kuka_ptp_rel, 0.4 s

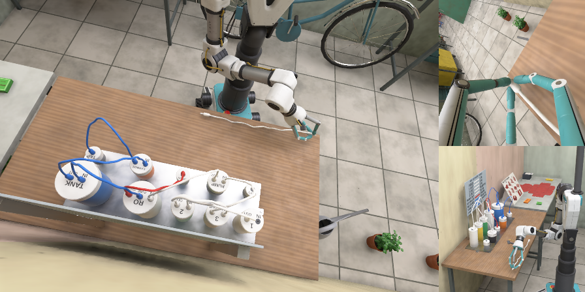R joints 6 0 -41 116 26 -75 153, 442 211 47, 23 73 -65, -19 -62 -76, 8, tips 0 -8 197, 11 4 198, -11 4 198. Torso joints 368. Base. Camera 808 -358 909, -36 17 -92, 13 98 13

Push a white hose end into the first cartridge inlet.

PTP_REL {A1 15.49, A2 -0.53, A3 3.36, A4 -1.19, A5 9.07, A6 -21.13, A7 2.67}
GRIP(0.0)
SET_middle({middle_x 0.1, middle_y 1.2, middle_z -0.1})
